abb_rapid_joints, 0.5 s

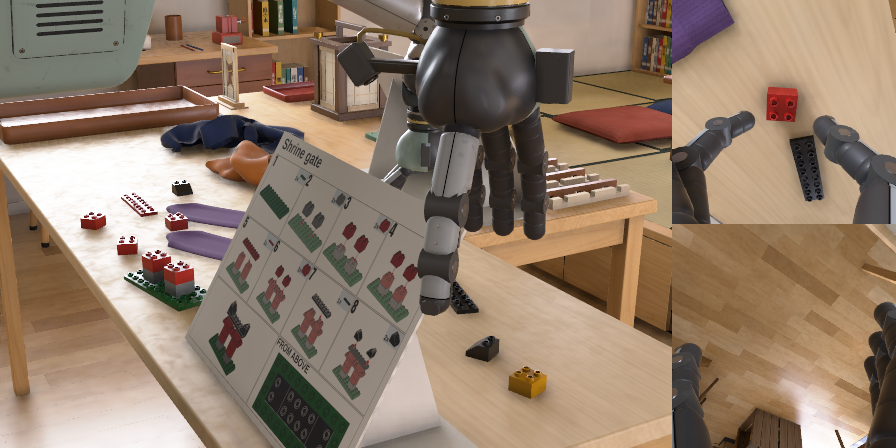R joints 39 137 -55 140 -59 18 75, 202 -505 1114, 1 0 -100, 82 58 1, 126, tips 0 -75 145, 23 74 147, 0 74 147, -23 74 147. L joints 81 13 -119 46 -61 15 -87, 655 189 853, 0 -1 -100, 81 -59 1, 45, tips 0 32 145, 23 -102 130, 0 -30 147, -23 -102 129. Torso joints 836. Base. Camera -175 -981 1336, 47 82 -32, 87 -50 -1
T_ROB_R: MoveAbsJ [39.4,137.0,-54.6,140.3,-59.4,17.7,74.7], vmax, fine, tool0;
T_ROB_R: g_MoveTo 126.1;
T_ROB_R: Set_thumb [0.0,-75.3,145.1];
T_ROB_R: Set_index [23.0,73.6,146.7];
T_ROB_R: Set_middle [0.0,73.6,146.7];
T_ROB_R: Set_ring [-23.0,73.6,146.7];
T_ROB_L: MoveAbsJ [81.5,12.7,-118.8,46.0,-60.8,14.7,-87.1], vmax, fine, tool0;
T_ROB_L: g_MoveTo 44.8;
T_ROB_L: Set_thumb [0.0,32.1,145.0];
T_ROB_L: Set_index [23.0,-101.5,130.2];
T_ROB_L: Set_middle [0.0,-30.4,146.9];
T_ROB_L: Set_ring [-23.0,-102.2,129.0];
Set_torso [836.3];
Set_base [0.0,0.0,0.0];

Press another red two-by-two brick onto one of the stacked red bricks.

T_ROB_L: MoveAbsJ [77.0,9.6,-120.1,41.0,-57.8,14.8,-87.3], vmax, fine, tool0;
T_ROB_L: g_MoveTo 36.8;
T_ROB_L: Set_thumb [0.0,27.5,144.5];
T_ROB_L: Set_middle [0.0,-22.8,145.3];
T_ROB_L: Set_ring [-23.0,-102.0,129.5];
